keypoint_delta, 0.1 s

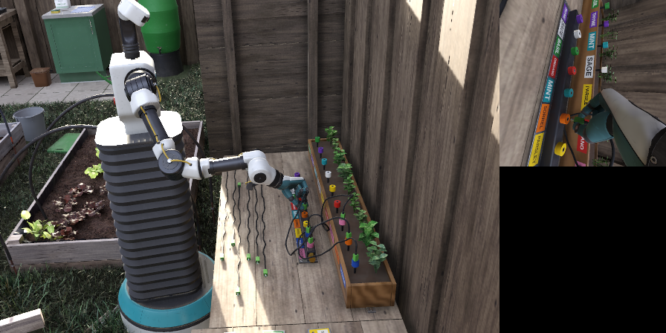R 140 980 1538, 53 76 -38, 58 0 81, 1, tips 20 36 124, 16 59 126, 7 45 63, -10 43 55, -22 42 51. Base. Camera 1066, -3 47 88, 100 6 0

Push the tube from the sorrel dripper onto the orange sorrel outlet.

R501499499501502505496502497t498508498i501491497m500499505r500499505l501499504 B500500500
